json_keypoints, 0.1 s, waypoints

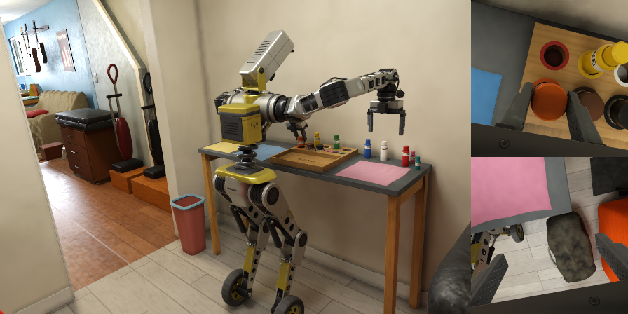R 207 -535 239, 0 0 -100, 0 -100 0, 110. L 450 46 85, 42 0 -91, 0 -100 0, 41. Base. Camera -1152 -1114 598, 65 70 -29, 71 -70 -9
{"right": {"points": [206.7, -534.5, 358.8, 206.7, -469.5, 238.8, 206.7, -599.5, 238.9]}, "left": {"points": [400.0, 45.8, 193.5, 450.2, 15.7, 84.4, 450.4, 76.7, 84.7]}, "base": [0.0, 0.0, 0.000]}

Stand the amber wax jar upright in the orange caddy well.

{"right": {"points": [206.5, -534.0, 358.5, 206.5, -469.0, 238.5, 206.5, -599.0, 238.5]}, "left": {"points": [399.6, 46.5, 190.1, 449.9, 18.2, 81.1, 450.1, 75.3, 81.3]}, "base": [0.2, 0.0, 0.000]}
